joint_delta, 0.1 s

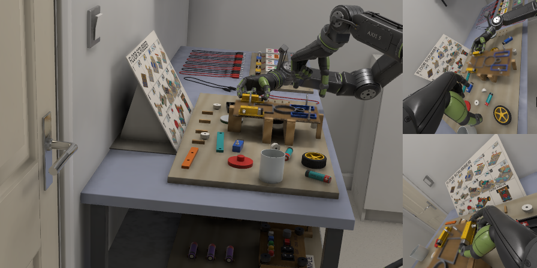R joints 33 25 -26 79 93 -40 23, 600 -72 932, 0 97 -25, 100 0 0, 41, tips 15 8 124, 15 83 125, 6 45 63, -10 43 55, -22 42 51. L joints 98 65 -85 114 95 -63 5, 456 205 1045, -1 0 -100, -70 71 0, 50, tips 15 -3 124, 15 -91 125, 6 -44 74, -10 -41 66, -22 -39 60. Torso joints 408. Base. Camera 598 1779 1453, 8 -94 -34, -99 -10 6

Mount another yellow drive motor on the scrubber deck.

R500500499500499500501485t501513500i500489499m500500500r500500500l500500500 L500500500500500500500501i500499500m500500500r500500499l500500500 B500500500
